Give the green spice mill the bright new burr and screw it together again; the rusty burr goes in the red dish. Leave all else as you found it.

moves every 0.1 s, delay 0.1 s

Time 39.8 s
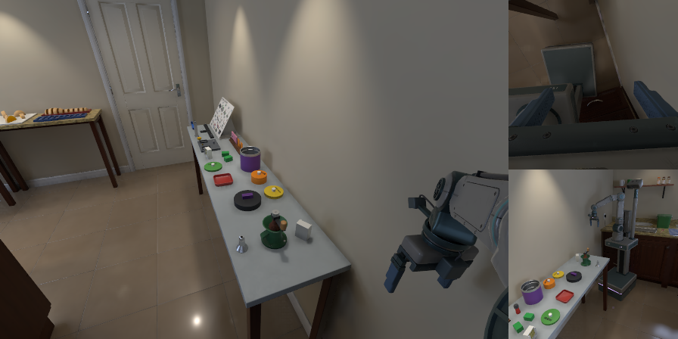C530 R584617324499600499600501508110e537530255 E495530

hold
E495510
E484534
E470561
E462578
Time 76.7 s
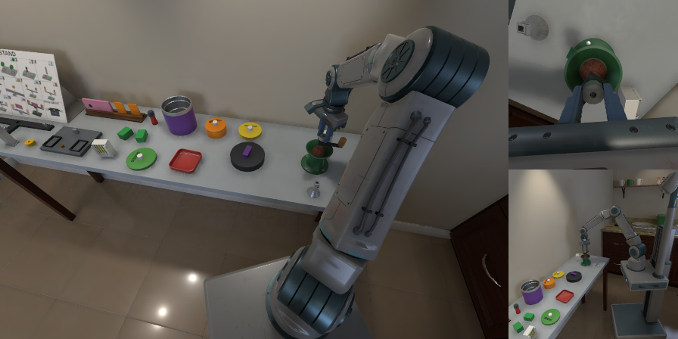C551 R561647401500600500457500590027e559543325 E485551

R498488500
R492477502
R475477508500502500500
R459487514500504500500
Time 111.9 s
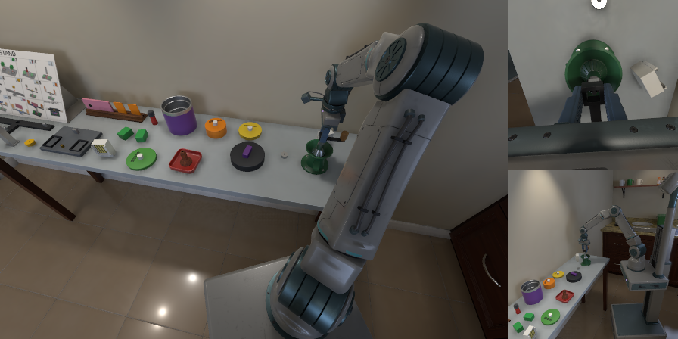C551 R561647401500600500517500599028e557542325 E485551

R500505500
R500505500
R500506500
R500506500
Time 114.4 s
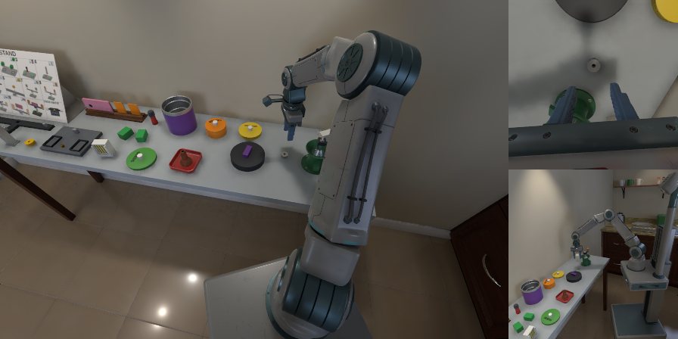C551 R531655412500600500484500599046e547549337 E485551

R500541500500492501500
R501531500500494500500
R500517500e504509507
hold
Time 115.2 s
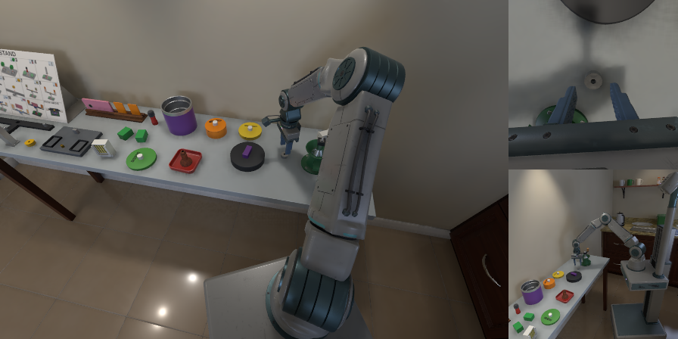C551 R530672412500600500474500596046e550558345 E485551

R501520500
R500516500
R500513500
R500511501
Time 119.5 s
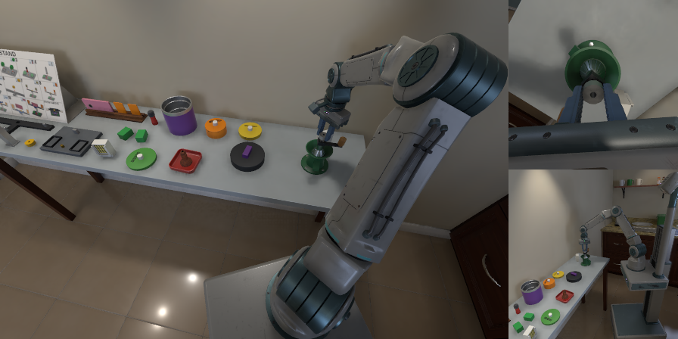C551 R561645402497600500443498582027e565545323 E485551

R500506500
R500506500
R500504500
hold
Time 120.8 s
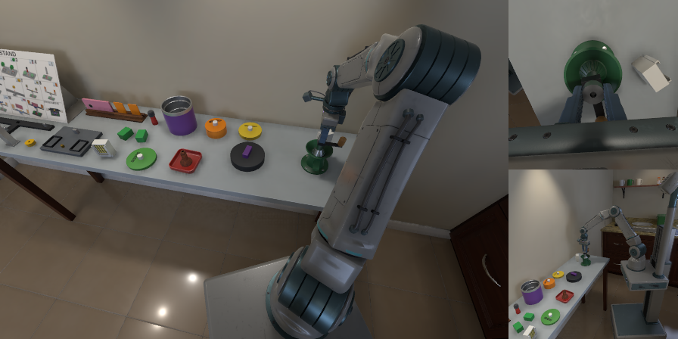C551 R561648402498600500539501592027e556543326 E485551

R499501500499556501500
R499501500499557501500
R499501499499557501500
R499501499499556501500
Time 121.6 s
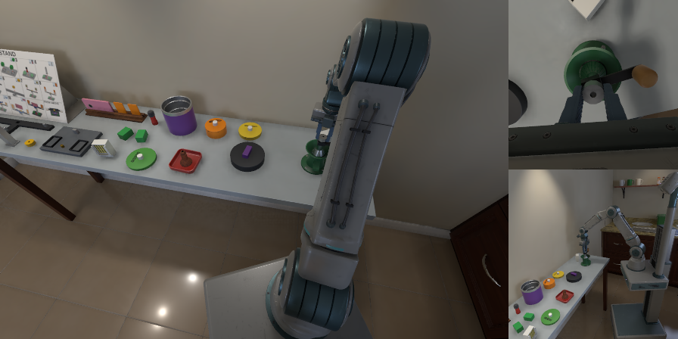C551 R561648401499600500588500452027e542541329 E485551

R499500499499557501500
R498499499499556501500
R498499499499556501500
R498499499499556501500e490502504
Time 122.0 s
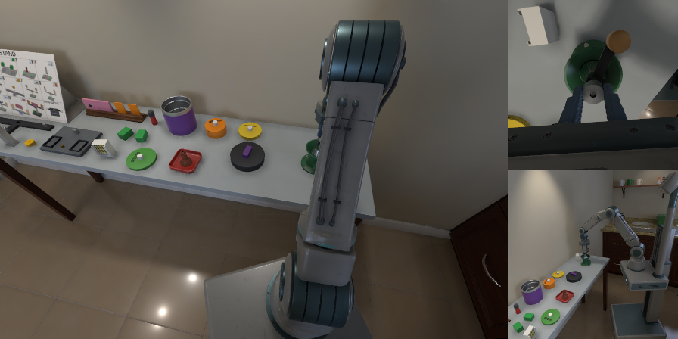C551 R561648401499600499523499403027e536541331 E485551

R498499499499556501500
R498498499499555502500
R498498499499548501500
R498498499499538501510
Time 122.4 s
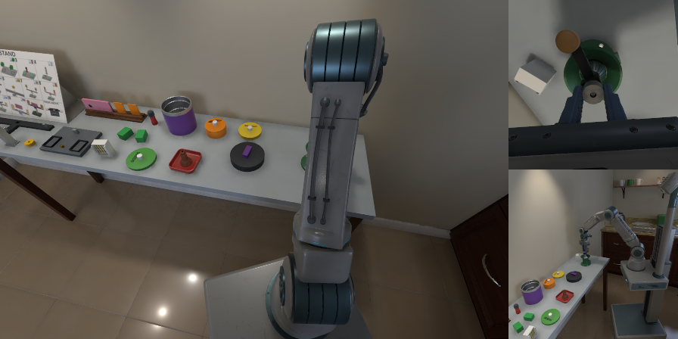C551 R561648401498600499443499418027e531542333 E485551

R498498499499521501500
R499498499499507501500
R500500500
R501501500500498500500
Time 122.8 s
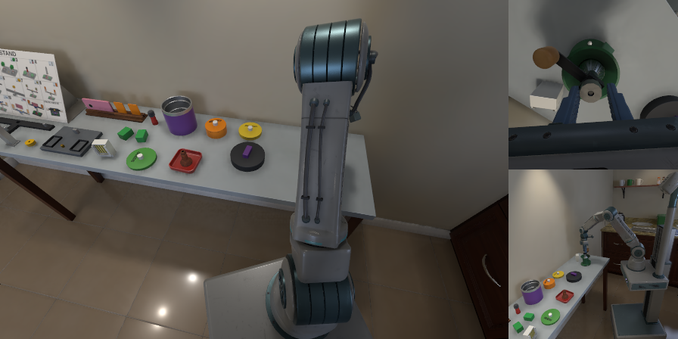C551 R561647401498600499418498443037e528543334 E485551

R500500500500485500500
R500500500500471500500
R500500500501457500500
R500500500501448500500
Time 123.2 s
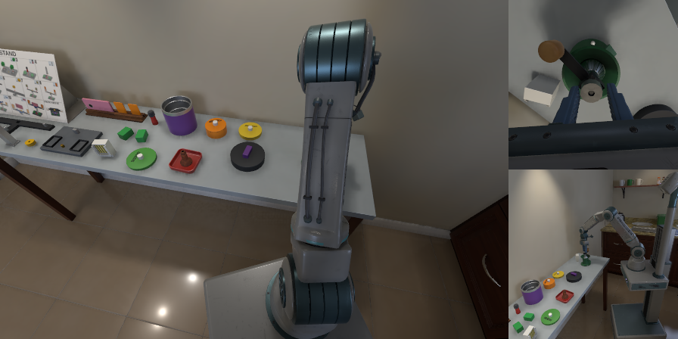C551 R561647401498600498432497427037e530543333 E485551

R501500500501445500500
R501500500501444500500
R500499500501443500500
R500499500501443500500
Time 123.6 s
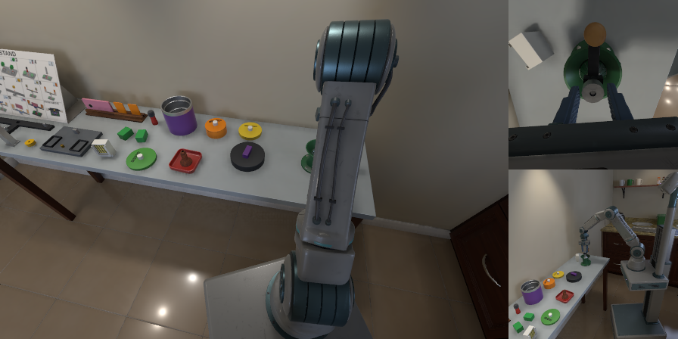C551 R561648401498600499505499400037e535542331 E485551

R500500500500444500500
R500501500500444500500
R500500500501444500500e517500495
R501500500501444500500
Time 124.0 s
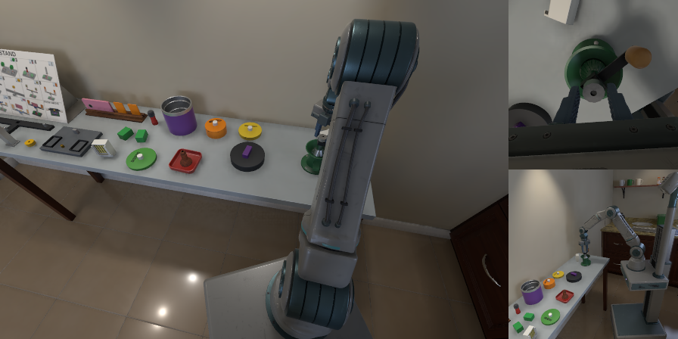C551 R561647401498600499578501437037e541541330 E485551

R501500500501444500500
R500500500500444500500
R500500500500444500500
R500500500501444500500
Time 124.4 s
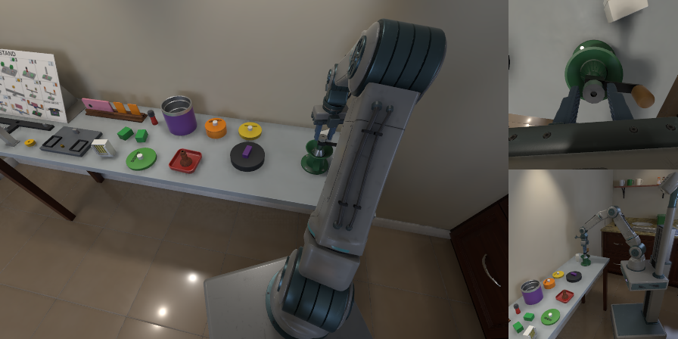C551 R561647401498600499599502516037e548541328 E485551

R500500500501444500500
R500500500501444500500
R501500500501443500500e519504496
R501501499500443500500
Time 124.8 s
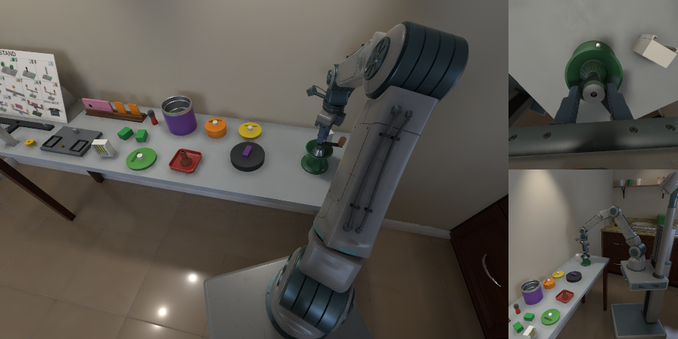C551 R561647402498600500555501584037e554542326 E485551

R500501499500444499500
R499500500501446500500
R500500500501453500500
R501500500500463500500
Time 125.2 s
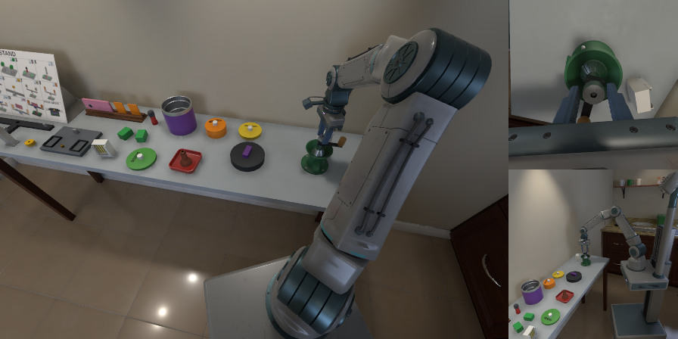C551 R561647401498600500475500597037e562544325 E485551

R500500500500478500500
hold
R500500500
R500500500500501500463
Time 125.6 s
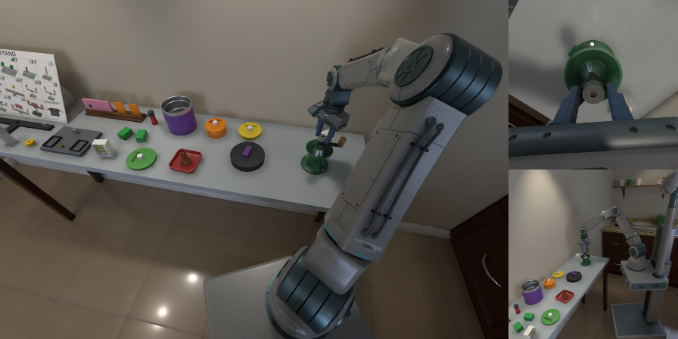C551 R561647401498600500442499582037e565545324 E485551

hold
hold
hold
R500500500500502500500
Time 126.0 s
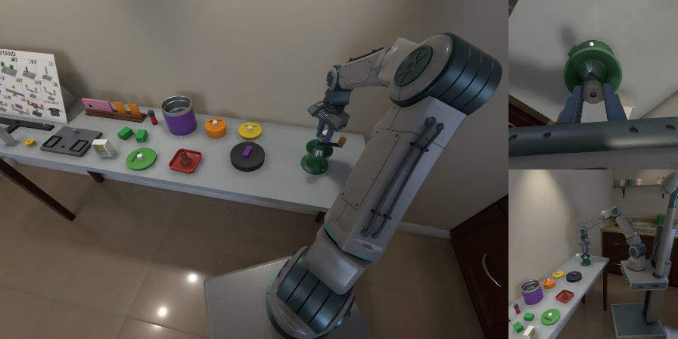C551 R561647402498600500443499582027e565545324 E485551

R500500500500515500500
R500500500500529500500
R500500500499542500500
R500500500499552500500
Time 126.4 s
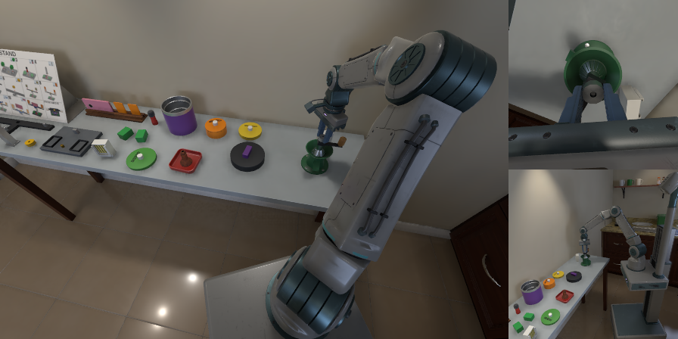C551 R561647402498600500469499595027e563545324 E485551

R500500500499556500500
R500500500499556500500
R500500500499556500500
R500500499499556501500e488498503
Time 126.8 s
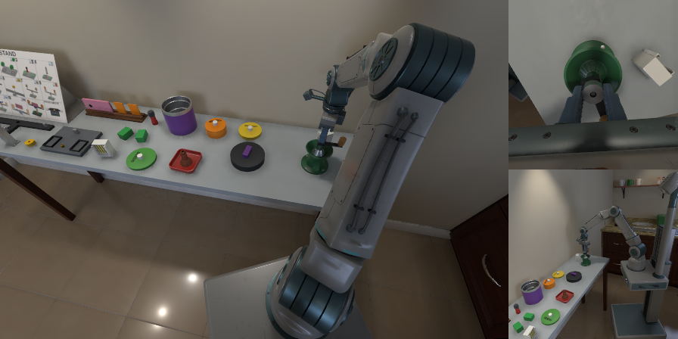C551 R561648402499600500548501587027e555542326 E485551

R499499499499556501500
R499499499499556501500
R499499499499557501500
R499499499499557501500
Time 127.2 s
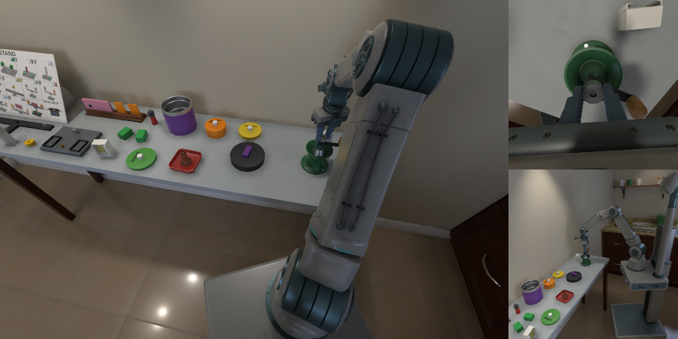C551 R561648401499600500597501523027e549541327 E485551

R499499499499556501500
R499499499499556501500
R499499499499556501500
R499499499499556501500
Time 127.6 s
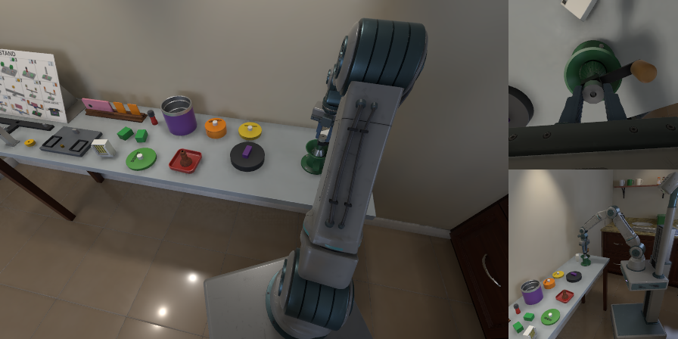C551 R561648401499600499582500443027e542541329 E485551

R499499499499557501500
R498499499499557501500
R498499499499556501500
R498499499499556502500
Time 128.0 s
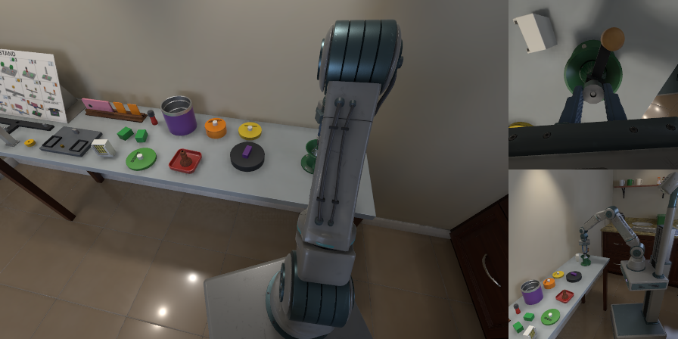C551 R561648401499600499512499401027e536541331 E485551

R498499499499556502500
R498499499499555501500e490502504
R498499499499548501500
R498499499499537501510
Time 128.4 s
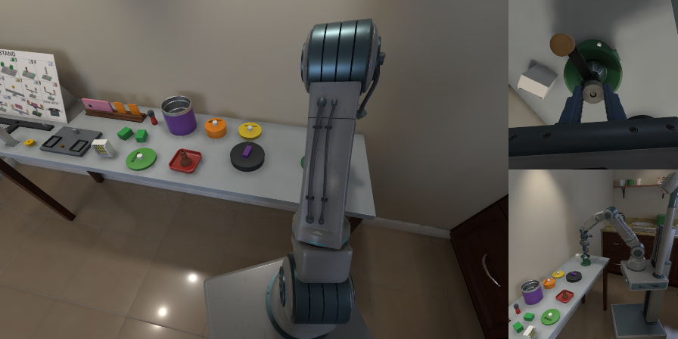C551 R561648401498600500436499423027e530542333 E485551

R498499499499521501500
hold
hold
hold
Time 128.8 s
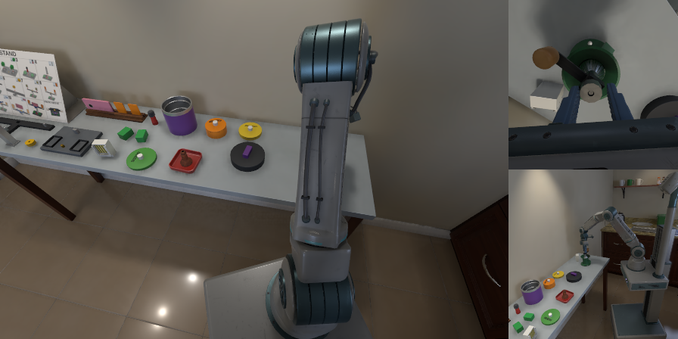C551 R561648401498600499418498443037e528543334 E485551

hold
R500500500500486500500
R500500500500470500500
R500500500501456500500
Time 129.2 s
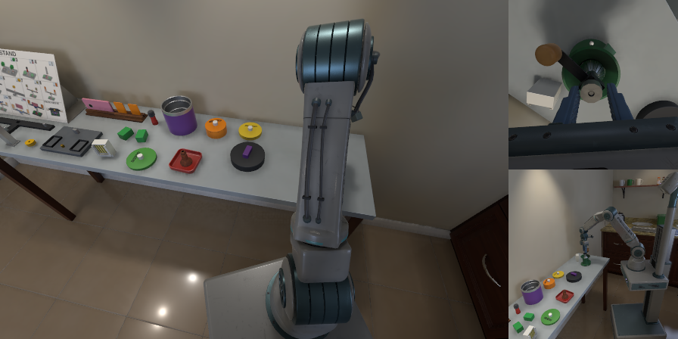C551 R561648401498600499427497432037e529543334 E485551

R501500500501448500500
R501500500501445500500
R500500500501444500500
R500500500500443500500
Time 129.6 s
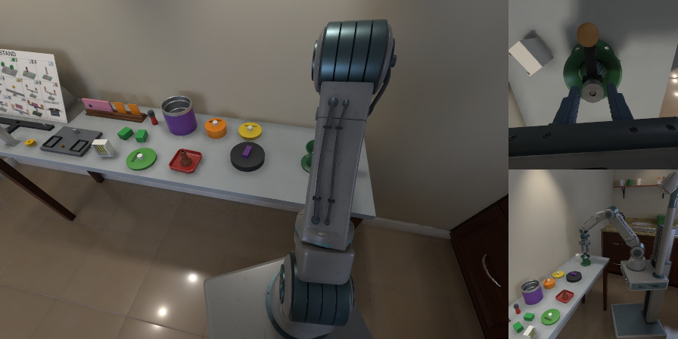C551 R561648401498600499495499400037e534542332 E485551

R500499500500444500500
R500500500501444500500
R500500500501444500500
R501500500501444500500
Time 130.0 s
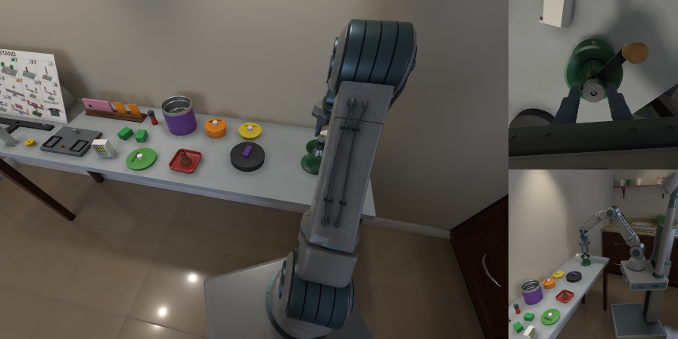C551 R561648401498600499571501429037e540541330 E485551

R501500500501444500500
R500500500500444500500e518501495
R500500500500443500500
R501501500501443500500
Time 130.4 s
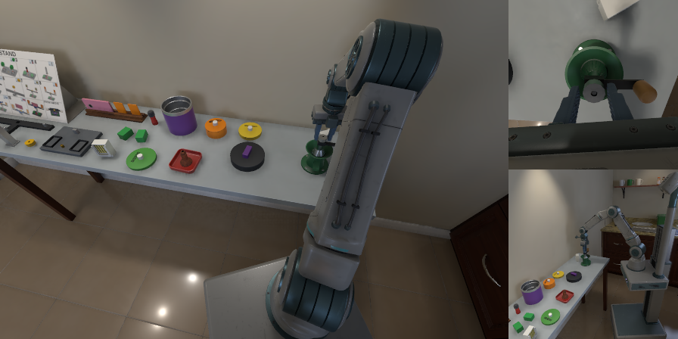C551 R561648402498600499600502505037e547541328 E485551

R500500500501444500500
R499500500501444500500
R500500500500444500500
R501500500500444500500
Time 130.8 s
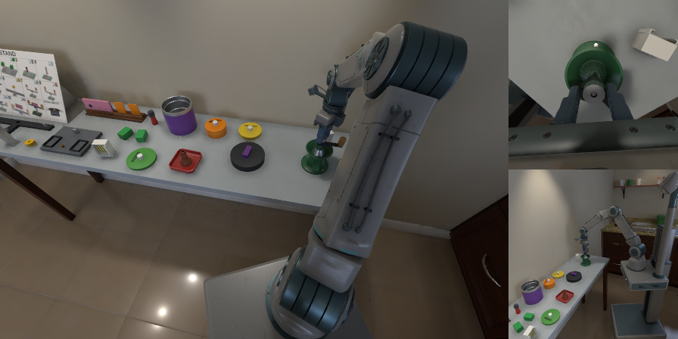C551 R561648402498600500563502578037e553542327 E485551

R500500500501444500500
R500501500501444500500
R500500499501445500500
R500500500500452500500e517506496
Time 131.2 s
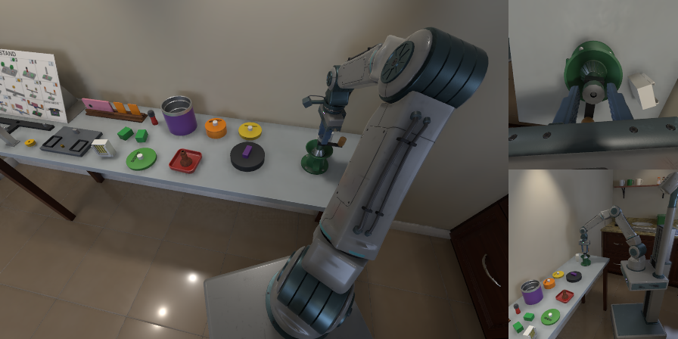C551 R561648402498600500485500599037e560544325 E485551

R500500500500463500500
R500500500500479500500
R500500500
hold
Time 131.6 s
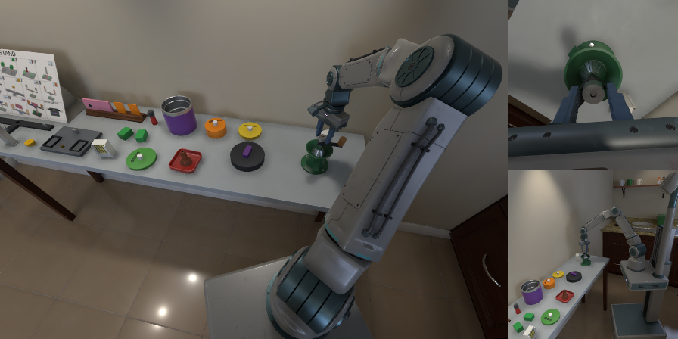C551 R561647401497600499443499582037e565546324 E485551

R500500500500500500463
hold
hold
hold
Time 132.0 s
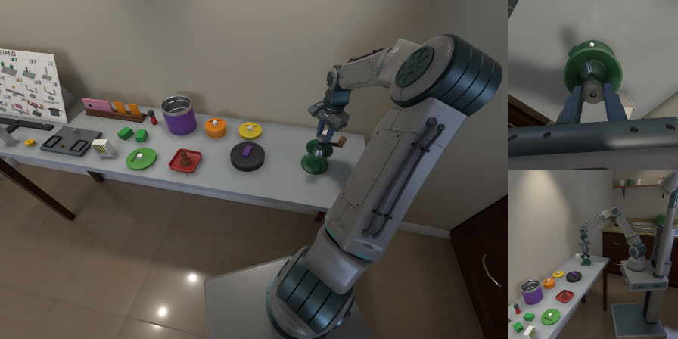C551 R561647402498600499442499582028e565546324 E485551

R500500500500503500500
R500500500500515500500
R500500500500529500500
R500500500500543500500
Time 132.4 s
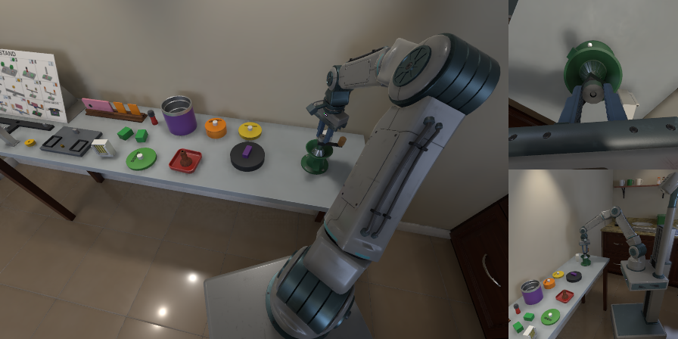C551 R561647402497600499455499589028e564546324 E485551

R500500500500552500500
R500500500499555500500
R500500500499556500500
R500499500499556500500
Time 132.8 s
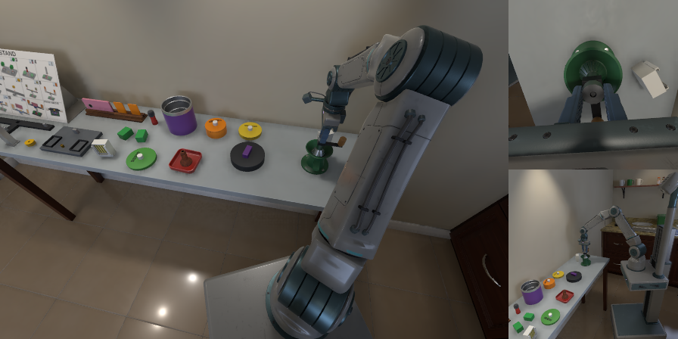C551 R561648402498600500529501596028e558543326 E485551

R499499500499556500500
R499499500499556500500
R499499500500557500500
R499499499500557500500
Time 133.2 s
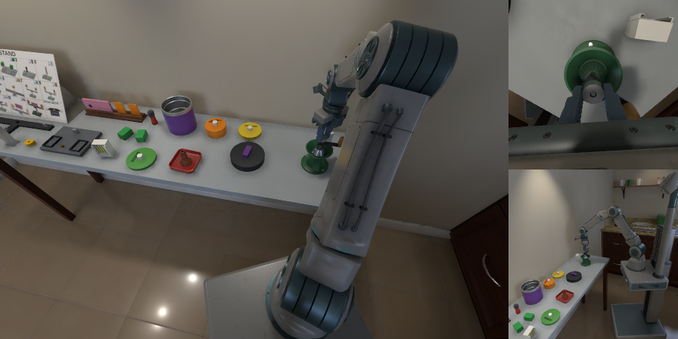C551 R561648402499600499591502542028e551542327 E485551

R499499499499556500500
R499499500499556501500
R499499500499556501500
R499499500499556501500
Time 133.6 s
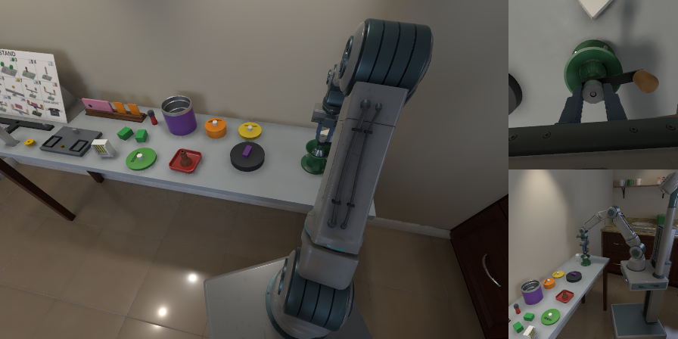C551 R561648401499600499592501461027e544541329 E485551

R499499500499556501500
R499499500499557500500
R499499500499557500500e489501503
R499499499499556501500
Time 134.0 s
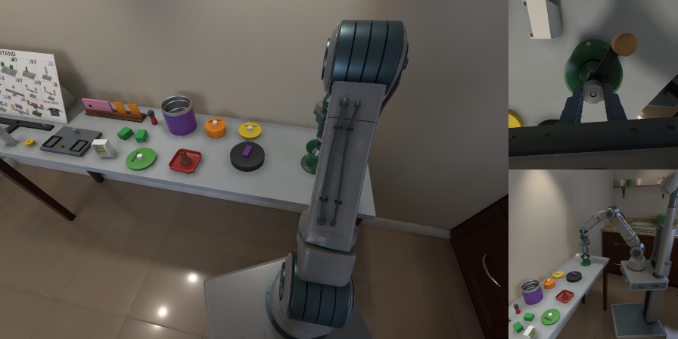C551 R561648402498600499532500405027e538541331 E485551

R499499499499556501500
R499499499498556501500
R498499499498555501500
R498499499498548501500
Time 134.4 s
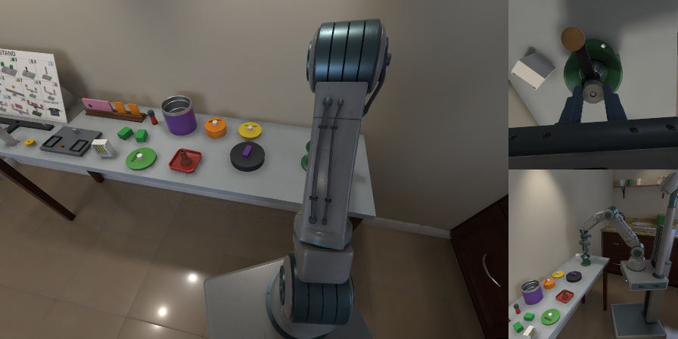C551 R561648401498600500452499412027e532542332 E485551

R498499499499537501510
R498499499499521501500
hold
hold
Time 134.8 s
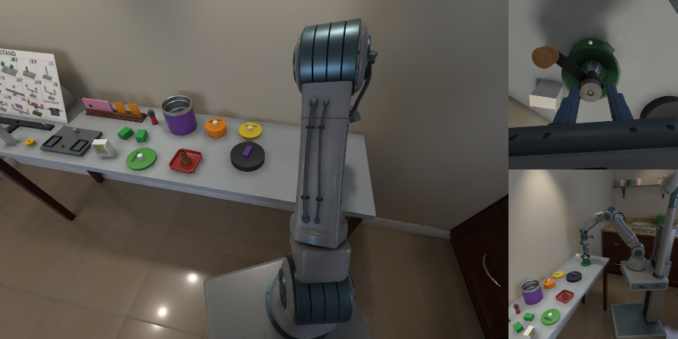C551 R561647402498600500418498442037e528543334 E485551

R501500500499498500500
R500500500500486500500
R500500500501471500500
R501500499501457500500
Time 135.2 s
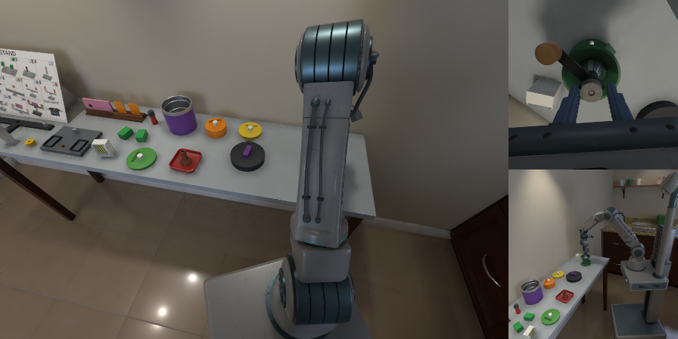C551 R561648401498600499427498432037e529543334 E485551

R501500499500448500500
R500500500500444500500
R500500500501444500500
R500500500501444500500
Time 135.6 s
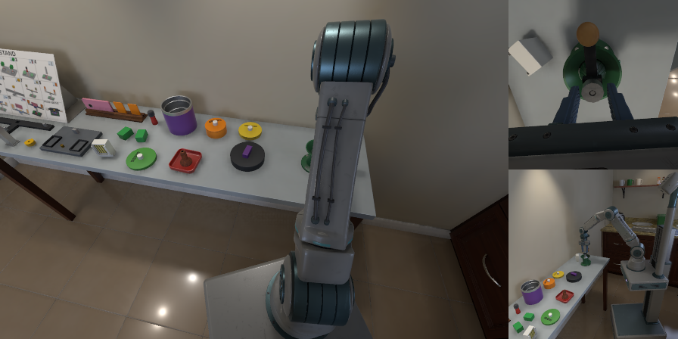C551 R561648401498600499495499400037e534542332 E485551

R500500500501444500500
R501500501501444500500
R501500500501443500500
R500500500500443500500e517499495
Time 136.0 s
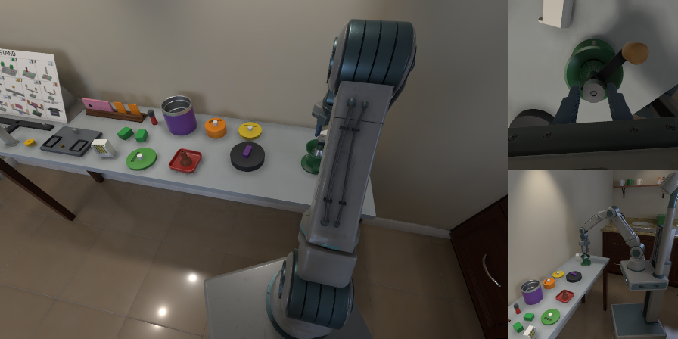C551 R561648402498600499571501429037e540541330 E485551

R500500500500444500500
R501500500501444500500
R500500500501444500500
R500500500501444500500
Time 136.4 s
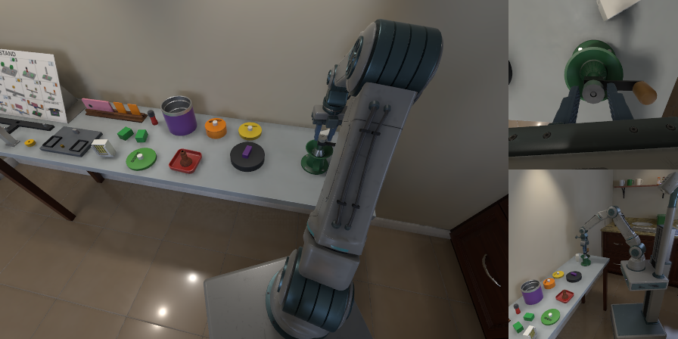C551 R561648401498600499600502506037e547541328 E485551

R500500500500444500500
R500500500500444499500
R500500500501444500500
R500500499501444500500e519504495
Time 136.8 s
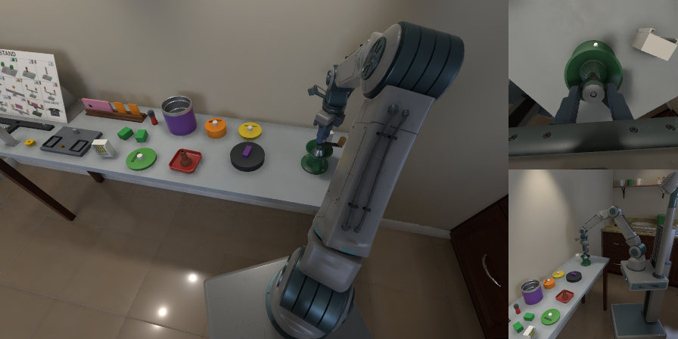C551 R561648402498600499563501578037e553542327 E485551

R501500499500444500500
R500500500500443500500
R500500501501445500500
R500501500501453500500
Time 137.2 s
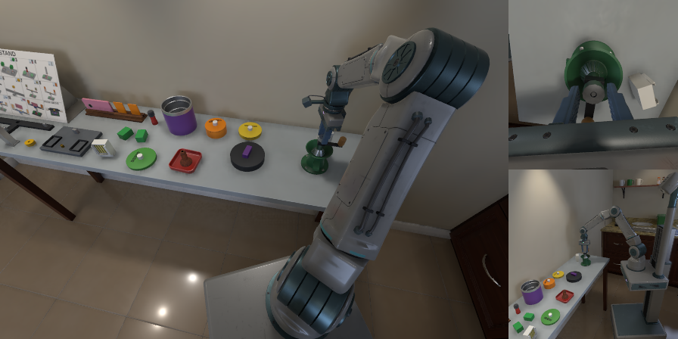C551 R561648401498600499484500599037e560544325 E485551

R500501499500463500500
R500500500500479500500
R500500500500492500500
R500500500500499500500
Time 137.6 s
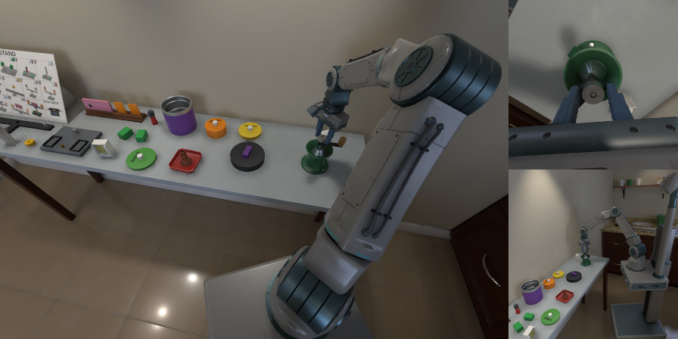C551 R561648401498600500443499582037e565546324 E485551

R500500500500501500463
hold
R500500500500500500500
hold
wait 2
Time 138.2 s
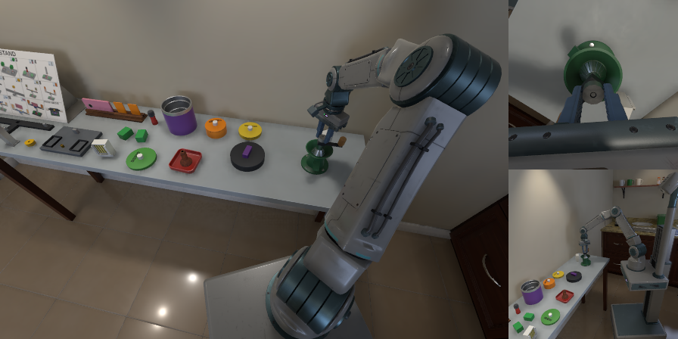C551 R561648402498600500443499582028e565546324 E485551

R500500500500515500500
R500500500500531500500
R500500500500543500500
R500499500500551500500
